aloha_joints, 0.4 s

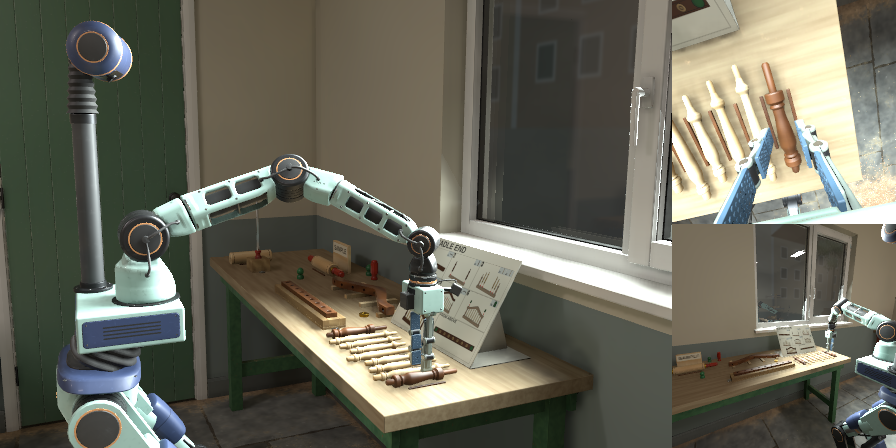R joints 1 66 -40 65 42 63 138, 625 -222 60, 0 0 -100, 1 -100 0, 37. Torso joints 325. Base. Camera -91 -1441 592, 38 92 -15, 93 -38 0
[0.009, 1.161, -0.700, 1.128, 0.726, 1.093, 2.412, 0.27, 0.325, 0.000, 0.000, 0.000]

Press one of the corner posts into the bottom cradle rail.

[0.012, 1.183, -0.690, 1.127, 0.734, 1.070, 2.410, 0.26, 0.325, 0.000, 0.000, 0.000]
